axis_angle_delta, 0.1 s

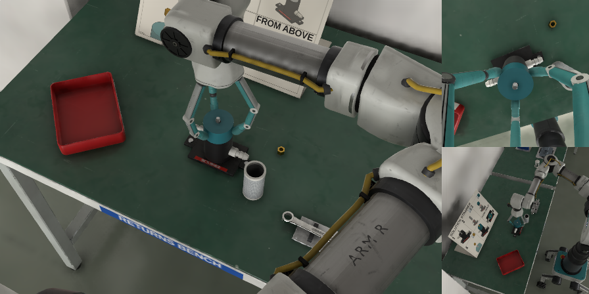R 532 4 98, 0 0 -100, -78 -62 0, 50, tips 0 -31 199, 27 16 199, -27 16 199. Base. Camera 39 -253 845, 50 26 -83, 45 -89 0

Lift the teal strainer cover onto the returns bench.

position: 0.0 0.0 2.3; gripper: 3.5; thumb: 0.0 1.3 -0.3; index: -1.7 -1.0 -0.4; middle: 1.7 -1.0 -0.4
base: 0.0 0.0 0.0
